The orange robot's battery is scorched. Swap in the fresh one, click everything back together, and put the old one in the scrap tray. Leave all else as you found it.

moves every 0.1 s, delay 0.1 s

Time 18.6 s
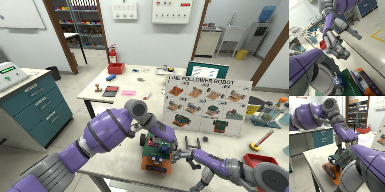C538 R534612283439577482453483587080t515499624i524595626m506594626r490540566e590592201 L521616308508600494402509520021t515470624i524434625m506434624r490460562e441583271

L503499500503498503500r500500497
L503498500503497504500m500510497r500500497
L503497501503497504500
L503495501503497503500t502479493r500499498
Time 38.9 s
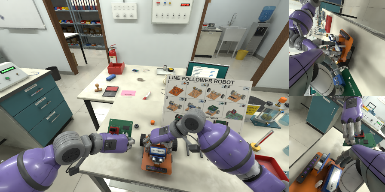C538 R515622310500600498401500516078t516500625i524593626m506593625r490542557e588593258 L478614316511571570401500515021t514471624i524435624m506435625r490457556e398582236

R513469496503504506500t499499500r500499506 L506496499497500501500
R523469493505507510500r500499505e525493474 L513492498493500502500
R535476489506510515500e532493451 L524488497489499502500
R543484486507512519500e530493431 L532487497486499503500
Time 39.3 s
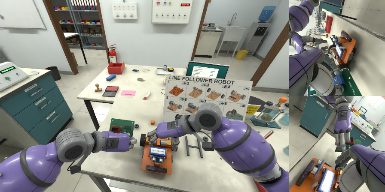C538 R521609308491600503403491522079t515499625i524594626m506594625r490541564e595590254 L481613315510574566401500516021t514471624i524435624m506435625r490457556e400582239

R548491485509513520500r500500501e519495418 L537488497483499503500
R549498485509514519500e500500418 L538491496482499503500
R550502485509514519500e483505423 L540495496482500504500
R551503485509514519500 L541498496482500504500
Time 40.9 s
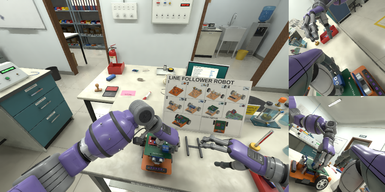C538 R560604297446574540441433545080t515499625i524594626m506594625r490540566e588592198 L522616308499600506401498514021t514471624i524435624m506435625r490457556e441583271

L500500500
L501501500501499500500
L501503499
L500504499501499501500t503479493i499509498
L500504500
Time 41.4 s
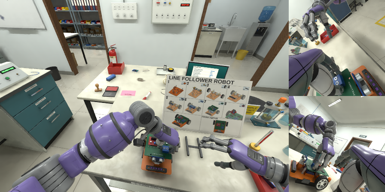C538 R560604297446574540441433545080t515499625i524594626m506594625r490540566e588592198 L523617308499600507401498513021t514471624i524435624m506435625r490457556e441584270

L500504500500500500500
L500504500
L500505500499500499500
L500504500499500498500
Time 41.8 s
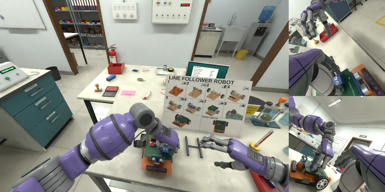C538 R560604297446574540441433545080t515499625i524594626m506594625r490540566e588592198 L523619308498600507401498512021t514471624i524435625m506435625r490457556e441584270

L499504500
L500504500500500499500
L500504500
hold
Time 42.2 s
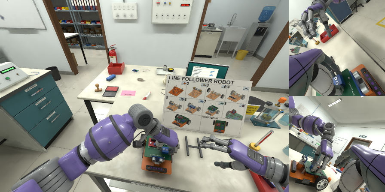C538 R560604297446574540441433545080t515499625i524594626m506594625r490540566e589592198 L523619308501600507401500512021t514471624i524435625m506435625r490457556e441585269

hold
L500502500
L500501500500500502500
L500499499501500502500
L500498499501500502500
L500498500
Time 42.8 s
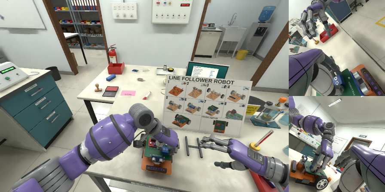C538 R560604297446574540441433545080t515499625i524594626m506594625r490540566e588592198 L522619308499600507401498512021t514471624i524435625m506435625r490457556e441585269

hold
hold
L501498500
hold
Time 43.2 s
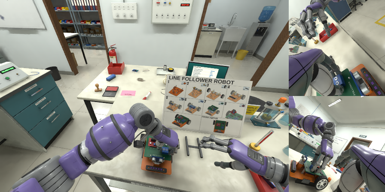C538 R560604297446574540441433545080t515499625i524594626m506594625r490540566e588592198 L523619308498600507401497512021t514471624i524435625m506435625r490457556e441584269

L500499500
L500500500t502489497i500505498m500505498
Lt499500500i500501500m500501500
Lt500501500i500499500m500499500
Lt500501500i500498500m500498500
Lt500501500i500498500m500498500
Lt500502500i500497500m500497500
Lt500503500
Lt500503500m500499500r500500501
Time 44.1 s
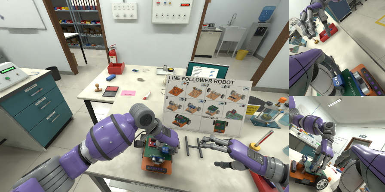C538 R560604297446574540441433545080t515499625i524594626m506594625r490540566e589592198 L523619308498600507401497512027t514474624i524432625m506432625r490457556e441584270

Lr500501505
Lt501501500i500499500r500503506
L500498500m500499500r500503507
L500496499r500501505
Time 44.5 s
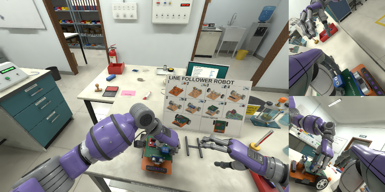C538 R560604297446574540441433545080t515499625i524594626m506594625r490540566e588592198 L523619308498600507401497512031t514476624i524431625m506431625r490459560e441584270

L499490500r500500504
L498483500500499499500
L492475500500497496500t500506500i500494500m500494500
L484470500500496492500t500512500i500489500m500489500
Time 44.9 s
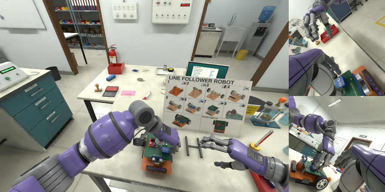C538 R560604297446574540441433545080t515499625i524594626m506594625r490540566e588592198 L522614308499600507401498512032t515476624i524430625m506430625r490460565e440583270

L472472501500494487500t500516500i499484500m500484500
L461479502500491482500t500514500i499486500m500486500
L453488503500489480500t500509500
L448495503500489479500
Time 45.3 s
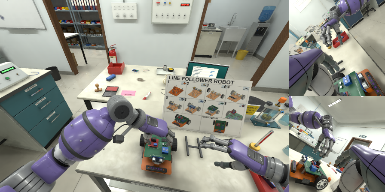C538 R560604297446574540441433545080t515499625i524594626m506594625r490540566e588592198 L512603308516598509401516502062t515491625i524414625m506414625r490460566e427585264

L447499503500489479500
L446501503500488479500
L448501503500489479500
L450502503500490480500
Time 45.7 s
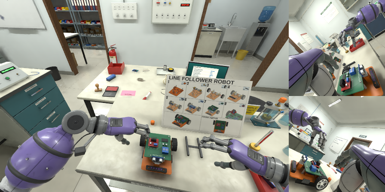C538 R560604297446574540441433545080t515499625i524594626m506594625r490540566e589592198 L490601309544589514412546486070t515496625i523411625m506410625r490460566e410590243

L459502502500491484500
L471502502500493489500
L484502501500496494500
L494501501
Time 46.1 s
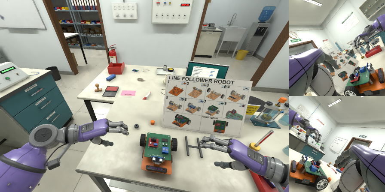C538 R560604297446574540441433545080t515499625i524594626m506594625r490540566e589592198 L473600310562576521428565476070t515496625i523411625m506410625r490460566e406592228

hold
L500500500
hold
hold
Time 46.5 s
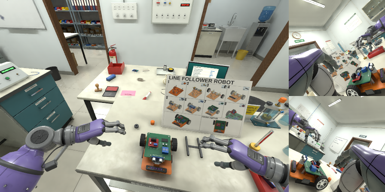C538 R560604297446574540441433545080t515499625i524594626m506594625r490540566e588592198 L472600311563575522430567475070t515496625i523411625m506410625r490460566e406592227

hold
hold
hold
hold
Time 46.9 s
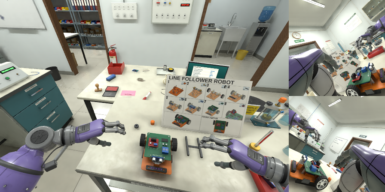C538 R560604297446574540441433545080t515499625i524594626m506594625r490540566e588592198 L472600311563575522430567475070t515496625i523411625m506410625r490460566e406592227

hold
hold
hold
hold
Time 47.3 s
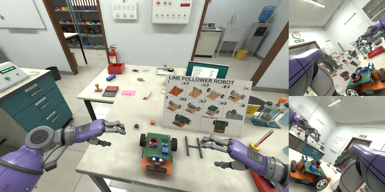C538 R560604297446574540441433545080t515499625i524594626m506594625r490540566e588592198 L472600311563575522430567475070t515496625i523411625m506410625r490460566e406592227

done
